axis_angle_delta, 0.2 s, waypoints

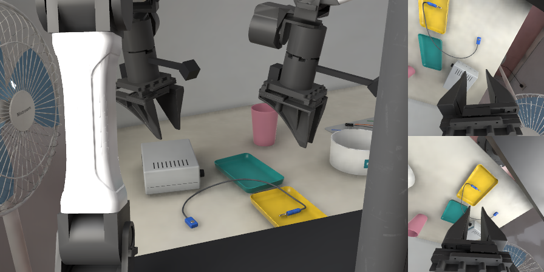R 273 -85 949, 12 12 -98, -62 79 2, 24. L 365 147 968, 4 -9 -99, -50 86 -10, 43. Camera -364 286 1257, 89 -25 -38, -28 -96 -3

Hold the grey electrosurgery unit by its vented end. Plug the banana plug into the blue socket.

right position: 0.3 0.0 -1.2; rotation: 0.24 -0.17 0.95 7.7
left position: 1.5 -0.1 -0.8; rotation: -0.23 -0.05 0.97 6.8
